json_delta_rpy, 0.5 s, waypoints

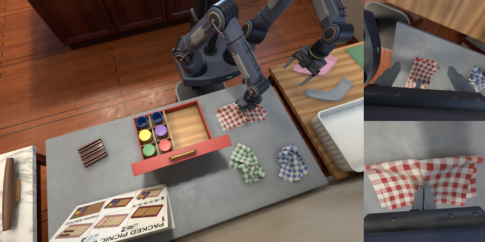R 445 1 847, 0 1 -100, -2 100 1, 2. L 408 225 1012, 1 -17 -98, 96 26 -4, 100. Base. Camera 759 -421 1730, -37 10 -93, 29 96 -2

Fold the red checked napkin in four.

{"right": {"position": {"x": -0.2, "y": 0.7, "z": 5.4}, "grip": 0.00}, "left": {"position": {"x": 0.0, "y": 0.0, "z": -0.2}}, "base": {"forward": 0.0, "left": 0.1, "turn_left": 0.0}}
